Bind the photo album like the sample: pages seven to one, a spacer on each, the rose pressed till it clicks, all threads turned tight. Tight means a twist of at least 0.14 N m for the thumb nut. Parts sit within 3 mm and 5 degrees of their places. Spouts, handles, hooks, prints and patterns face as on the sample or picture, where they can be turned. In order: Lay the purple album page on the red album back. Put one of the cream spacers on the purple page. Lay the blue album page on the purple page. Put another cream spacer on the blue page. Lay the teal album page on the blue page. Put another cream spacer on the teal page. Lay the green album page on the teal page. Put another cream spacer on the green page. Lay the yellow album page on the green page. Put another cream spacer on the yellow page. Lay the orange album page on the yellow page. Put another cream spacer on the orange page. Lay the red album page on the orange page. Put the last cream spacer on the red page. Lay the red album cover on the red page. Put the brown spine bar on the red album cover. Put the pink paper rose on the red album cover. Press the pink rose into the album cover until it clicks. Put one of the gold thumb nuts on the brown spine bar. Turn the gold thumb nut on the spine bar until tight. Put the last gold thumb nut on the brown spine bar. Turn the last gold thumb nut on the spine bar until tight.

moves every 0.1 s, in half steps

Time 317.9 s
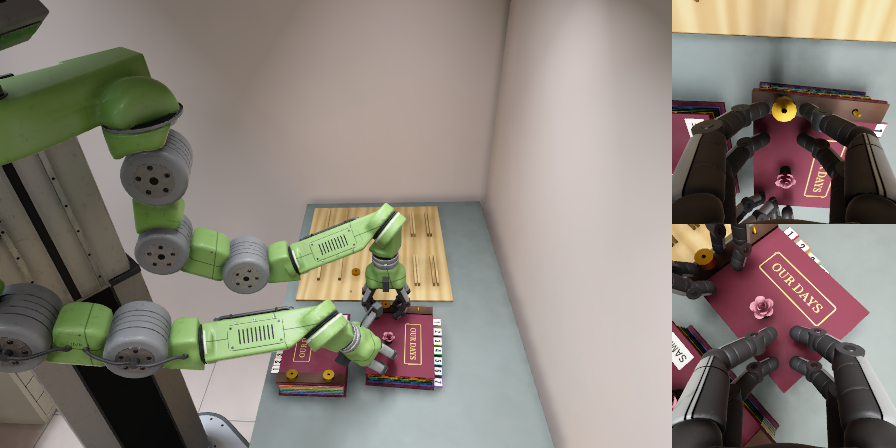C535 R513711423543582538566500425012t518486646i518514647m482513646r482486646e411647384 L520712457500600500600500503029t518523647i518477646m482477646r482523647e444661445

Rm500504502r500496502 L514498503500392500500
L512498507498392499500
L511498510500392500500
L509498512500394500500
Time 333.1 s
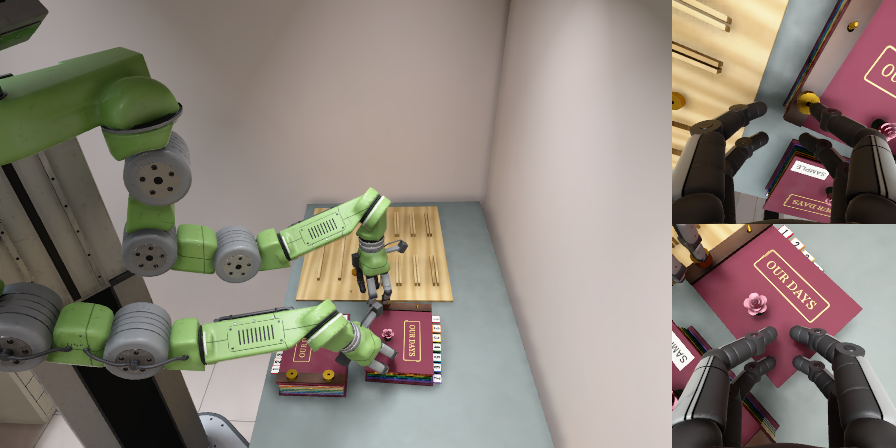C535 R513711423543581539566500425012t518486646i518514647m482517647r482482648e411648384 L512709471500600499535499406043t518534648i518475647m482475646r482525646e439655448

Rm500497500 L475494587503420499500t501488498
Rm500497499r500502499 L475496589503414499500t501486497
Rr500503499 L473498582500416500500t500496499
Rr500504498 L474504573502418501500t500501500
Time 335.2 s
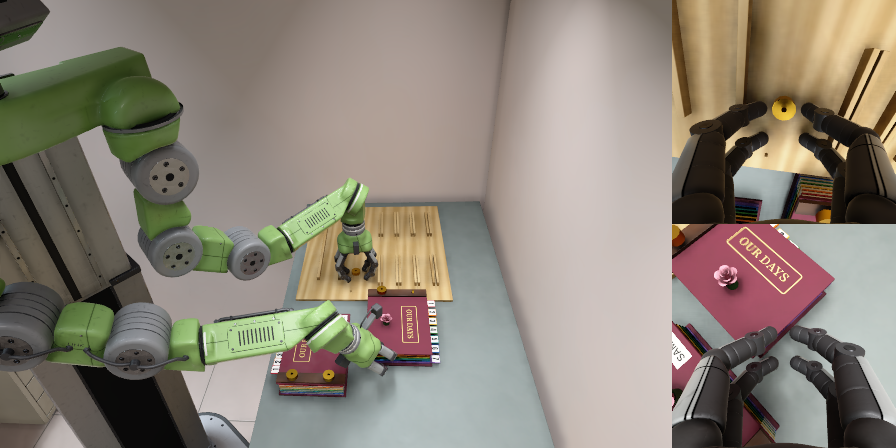C535 R513712422543582538566500425012t518486646i518514647m482514647r482486647e410648384 L503721503500600500600500508033t518525646i518475647m482475646r482525646e439663458

hold
hold
hold
Lt500498500i500504499m500502500r500498500
Lt500495500i500506499m500505500r500496500
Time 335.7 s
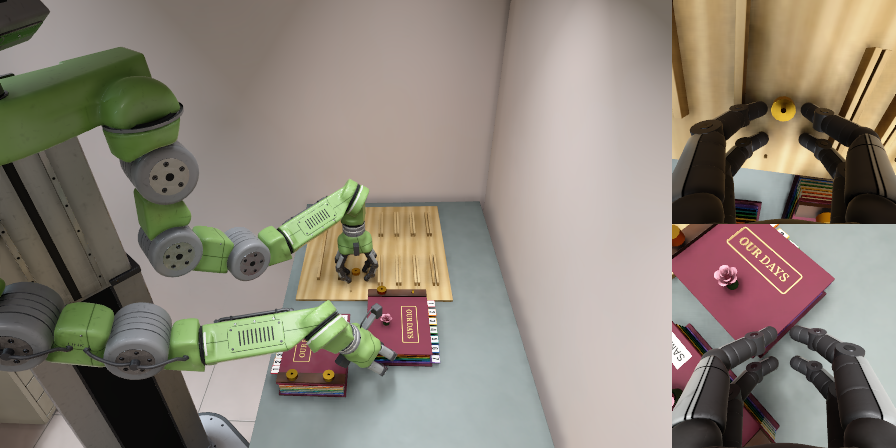C535 R513712422543582538566500425012t518486646i518514647m482514647r482486647e410648384 L503722502500600500600500508031t518524646i518476647m482476646r482524646e439663458

hold
L496498501t500495500i500505500m500505500r500496500
Lt500496500i500504500m500505500r500496500
Lr500496500
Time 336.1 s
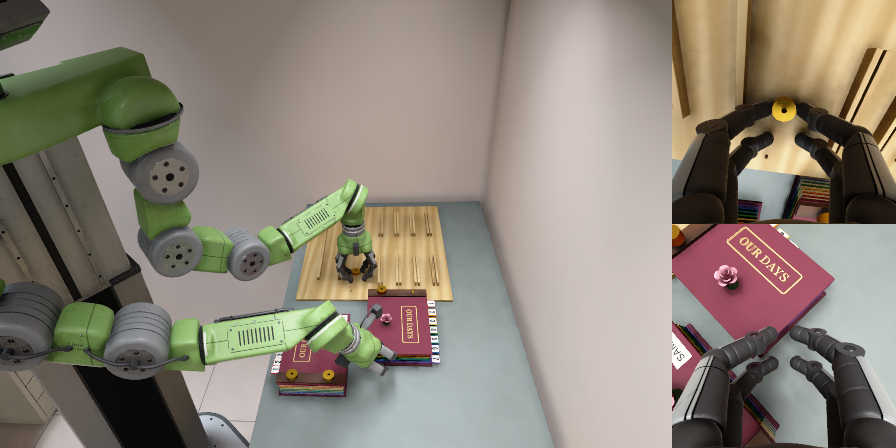C535 R513712422543582538566500425012t518486646i518514647m482514647r482486647e410648384 L502722502500600500600500508022t518519647i518481647m482482646r482520646e439663458

Lt500498499i500503499m500502499r500498499
Lt500495498i500508497m500506498r500494498
Lt500492497i500513495m500510496r500490496
Lt500491497i500513495m500510496r500490496
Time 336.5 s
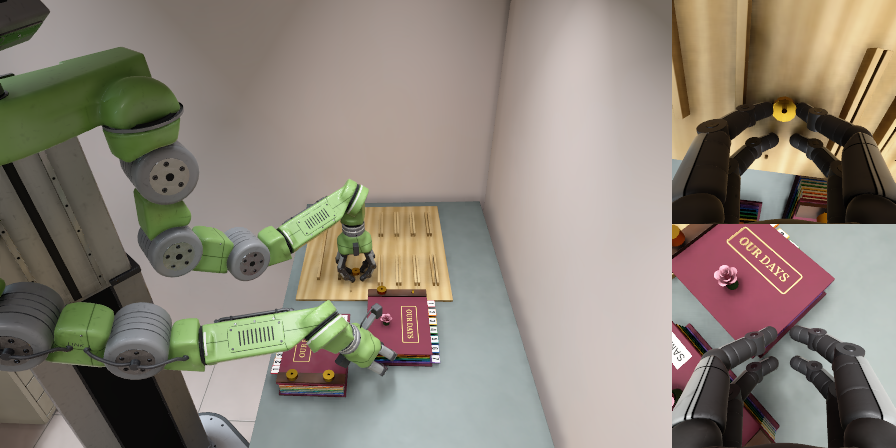C535 R513712422543582538566500425012t518486646i518514647m482514647r482486647e410648384 L502722502500600500600500508019t518518646i518482646m482489644r482512644e439663458

L498498499t500490497i500513496m500508497r500492498
Li500513496
hold
Lt500492497i500513496m500501500r500499500
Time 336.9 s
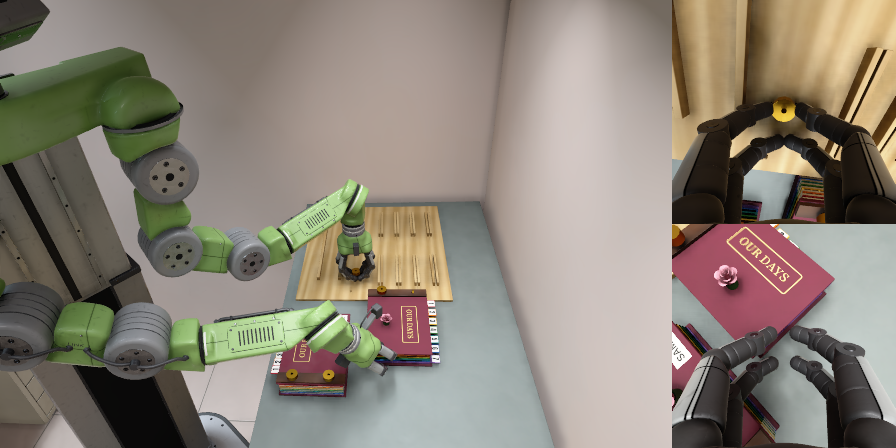C535 R513712422543582538566500425012t518486646i518514647m482514647r482486647e410648384 L502722502500600500600500508018t518517646i518482646m482493642r482508643e439663458

Lt500493498i500511497m500499501r500501501
Lt500494498i500509497m500497501r500503501
Lt500495499i500508498m500496502r500504502
L498494499t500496499i500506498m500495502r500505501
L498486499t500497499i500505499m500496502r500505502
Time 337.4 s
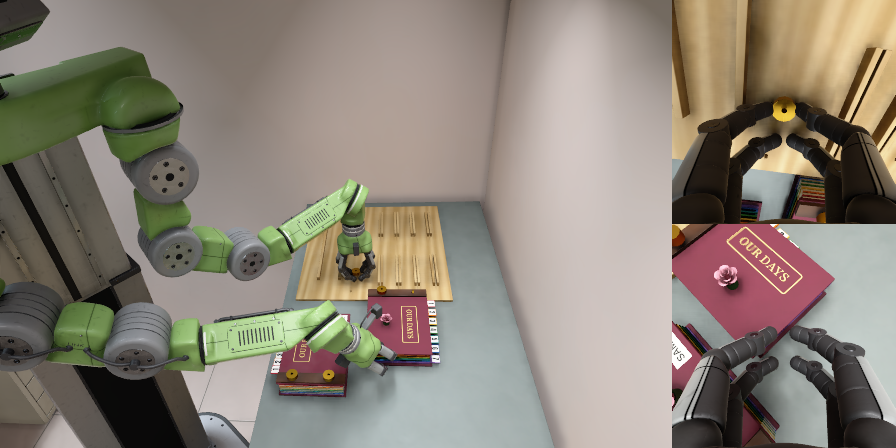C535 R513712422543582538566500425012t518486646i518514647m482514647r482486647e410648384 L502721502500600500600500508019t518518647i518482647m482490644r482511645e439663458

L497470501i500504499m500496501r500504501
L497456501500498500500t500497499m500497501r500504501
L501448496500488500500i500504499
L505446491500478500500i500505498r500501500
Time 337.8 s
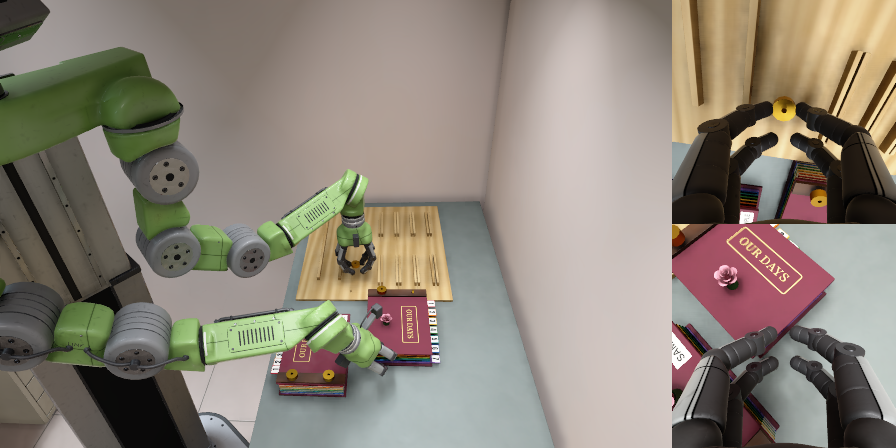C535 R513712422543582538566500425012t518486646i518514647m482514647r482486647e410648384 L503713502501600500599499511020t518518647i518482647m482486646r482516646e440660458

L511454487500460500500t500496498i500506498m500502499r500498499
L518466481499442502500t500495498i500507497r500497499
L523482477499426502500t500494498i500508498m500504499r500496499
L527494473500414500500t500492498i500511497m500505499r500495499
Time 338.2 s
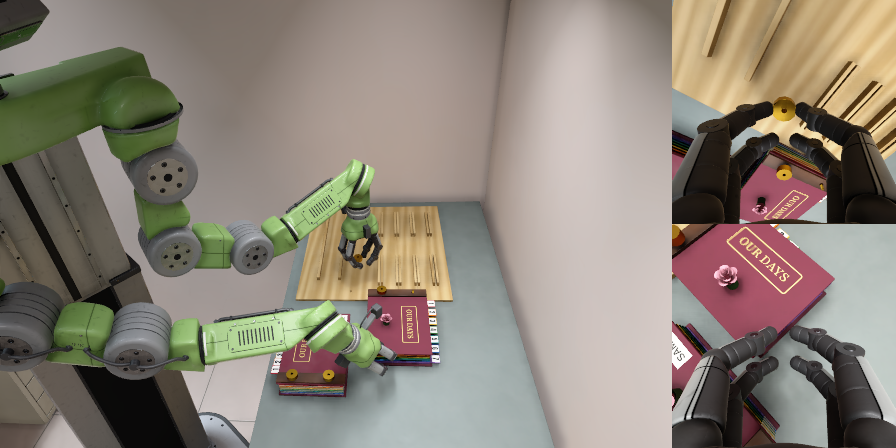C535 R513712422543582538566500425012t518486646i518514647m482514647r482486647e410648384 L507706498500600500586500551019t518518647i518482646m482488645r482514645e443659458

L526500469500410500500t500491497i500512496m500506498r500494498
L526498469500410500500t500492498m500503499r500496499
L527498472500410500500t500494498i500509497m500499500r500501500
L527500472498410499500t500496499i500507498m500496502r500504502
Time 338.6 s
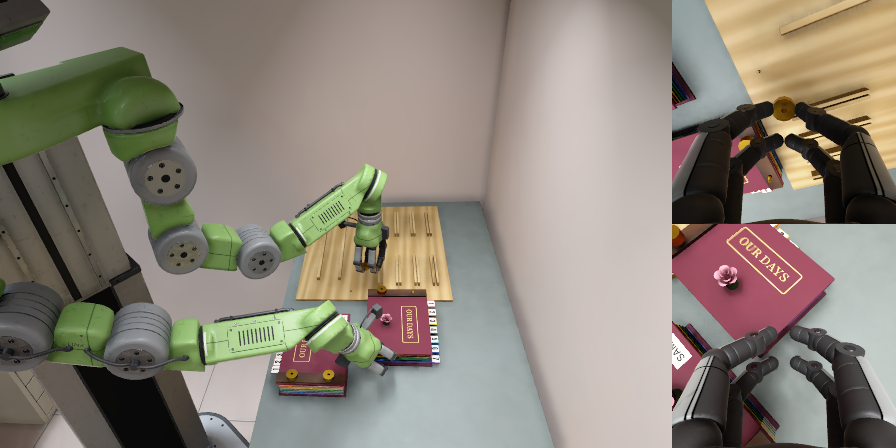C535 R513712422543582538566500425012t518486646i518514647m482514647r482486647e410648384 L513706491499600500535500594019t518517647i518482647m482492643r482509644e447661457

L527498472499408497500i500505499m500495502r500505502
L526498469501408498500t500497499i500504499m500495502r500505502
L526498469500410500500t500497499m500496501r500504501
L525498471498410499500t500498499i500504499
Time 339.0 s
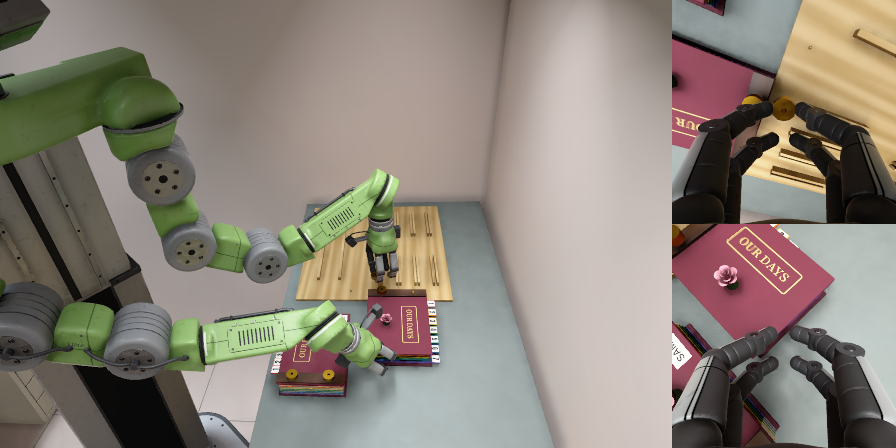C535 R513712422543582538566500425012t518486646i518514647m482514647r482486647e410648384 L520707485500600500467500594020t518518647i518481647m482487646r482514646e451664456

L527498472498408499500i500503499m500498500r500502500
L527498472500410500500r500502500
L528498470500410500500t500497499i500504499r500501500
L526500469500408500500t500496499i500507498m500502500r500498500
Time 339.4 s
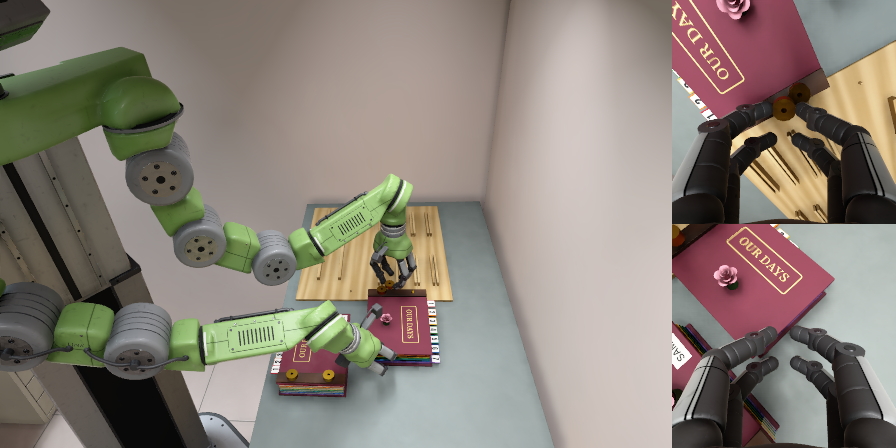C535 R513712422543582538566500425012t518486646i518514647m482514647r482486647e410648384 L527707478500600500414500551020t518518647i518481647m482485646r482517646e456665454

L525498471501408498500t500494498i500509497m500504499r500495499
L525498473501412498500m500505499
L521498476498422499500m500503499
L518498479498432499500t500495499i500506498m500500499r500500499
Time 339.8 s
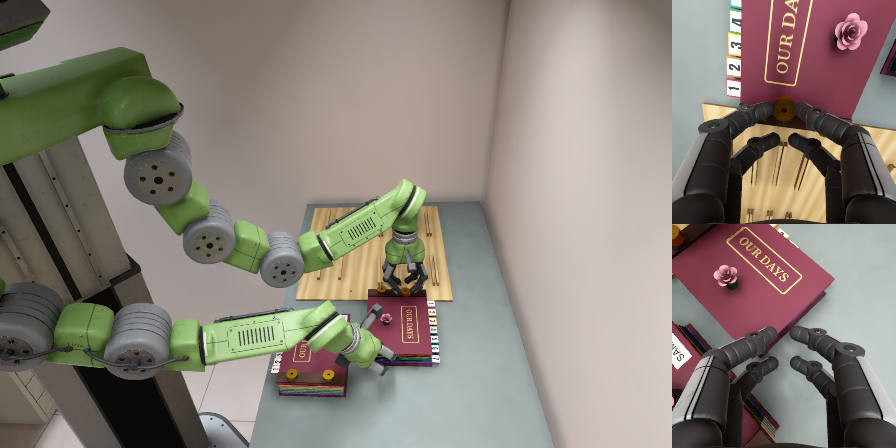C535 R513712422543582538566500425012t518486646i518514647m482514647r482486647e410648384 L533707472500600500401500489019t518518647i518482647m482489645r482512645e460665453

L512496483501450498500t500496499i500505499m500498501r500502501
L506496489501470498500t500497499i500504499m500497501r500503501
L501496496498484499500m500497501r500503501
L498496499i500504499
